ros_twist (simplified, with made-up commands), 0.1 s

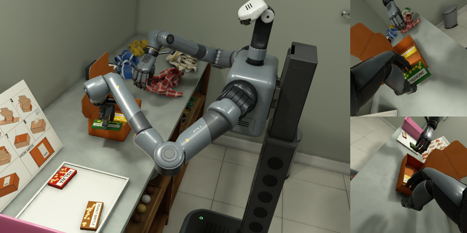R 520 -151 936, -1 -1 -100, 20 98 -1, 34, tips 17 22 123, 26 72 125, 6 72 124, -15 72 121. L 542 214 927, 0 0 -100, -21 98 0, 47, tips 17 -16 124, 26 -79 125, 6 -79 125, -15 -76 121. Base. Camera 6 1368 1723, 20 -84 -51, -95 -29 11

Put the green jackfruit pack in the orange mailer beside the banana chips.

right_twist: {linear: {x: 0.000, y: 0.000, z: 0.000}, angular: {x: 0.00, y: 0.00, z: 0.00}}
right_gripper: {position: 0.034}
right_thumb: {thumb_x: 0.000, thumb_y: 0.000, thumb_z: 0.000}
right_index: {index_x: 0.000, index_y: 0.000, index_z: 0.000}
right_middle: {middle_x: 0.000, middle_y: 0.000, middle_z: 0.000}
right_ring: {ring_x: 0.000, ring_y: 0.000, ring_z: 0.000}
left_twist: {linear: {x: 0.064, y: -0.267, z: -0.008}, angular: {x: 0.00, y: 0.00, z: -0.24}}
left_gripper: {position: 0.032}
left_thumb: {thumb_x: 0.000, thumb_y: 0.000, thumb_z: 0.000}
left_index: {index_x: 0.000, index_y: 0.000, index_z: 0.000}
left_middle: {middle_x: 0.000, middle_y: 0.000, middle_z: 0.000}
left_ring: {ring_x: 0.000, ring_y: 0.000, ring_z: 0.000}
cmd_vel: {linear: {x: 0.000, y: 0.000}, angular: {z: 0.00}}
